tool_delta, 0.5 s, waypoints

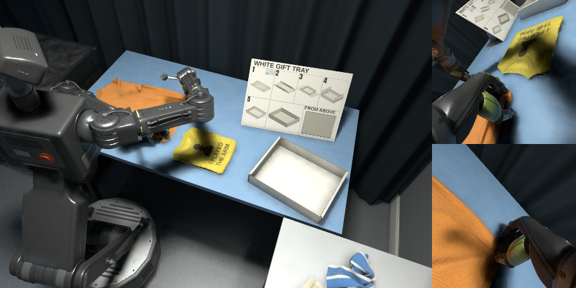R -118 1069 1176, 0 100 -1, 11 1 99, 38, tips 15 20 124, 21 73 125, 4 73 125, -12 74 121, -27 76 109. L -228 1068 892, 9 99 6, -87 11 -49, 40, tips 15 -19 125, 21 -74 125, 4 -74 125, -13 -75 122, -27 -77 109. Base. Camera 1892, 1 78 63, 100 -1 0

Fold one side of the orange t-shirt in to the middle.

R500498457500500498501t500500500i500501500m500500500r500500500 L491500453500500495499t500501500i500499501m500500500r500501500 B500500500
